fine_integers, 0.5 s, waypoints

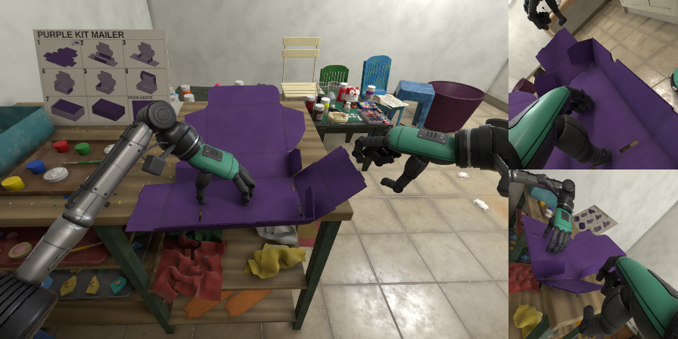R 540 -236 908, 26 35 -90, 56 71 43, 29, tips 17 16 107, 16 77 107, 7 44 74, -10 40 66, -22 39 60. L 563 51 816, 0 -1 -100, 1 100 -1, 79, tips 15 1 124, 21 -93 125, 4 -93 124, -12 -95 122, -28 -96 107. Base. Head -2 26. Camera 197 -3 1205, 77 -2 -64, -3 -100 1
54039,-23640,90834,9619,27771,6367,2899,1653,1641,10675,1618,7707,10708,654,4373,7380,-997,3986,6561,-2163,3912,5955,56286,5148,81623,83,31377,-126,7946,1515,125,12409,2067,-9316,12536,356,-9326,12435,-1241,-9478,12165,-2788,-9571,10675,0,0,0,-279,4487

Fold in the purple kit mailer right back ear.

55066,-22667,93834,5708,30195,3876,2956,1568,1725,10755,1617,7711,10703,652,4367,7423,-1008,4017,6576,-2137,3949,5898,56313,6147,86623,56,31521,-88,8745,1508,459,12417,2068,-9849,12539,372,-9791,12470,-1241,-9878,12165,-2788,-9870,10575,61,-14,0,-277,4488
